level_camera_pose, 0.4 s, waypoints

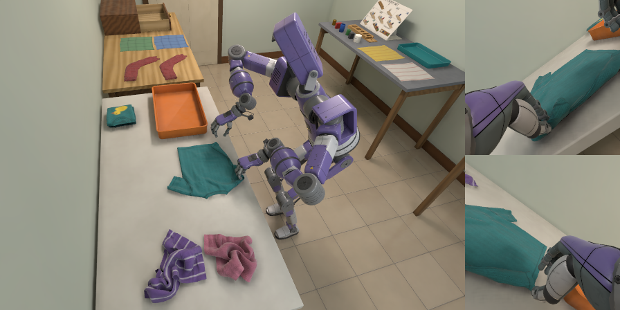R -13 953 1089, -17 98 -6, -94 -18 -28, 31, tips 15 24 124, 21 70 125, 4 70 125, -12 71 121. L 86 1006 870, -29 95 -9, 91 31 27, 0, tips 17 -37 125, 22 -51 126, 5 -48 126, -12 -48 122. Base. Camera 1034, 4 71 70, 100 -5 0
R497738522483598494406482472031t500500500i500500500m500500500r500500500 L521752467471595491591531527000t500500500i500500500m500500500r500500500 B500500500

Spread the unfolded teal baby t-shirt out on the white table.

R497738522483598495406483472031i500501500r500499500 L521750467471595491591530527000t503463481i496523489m500511494
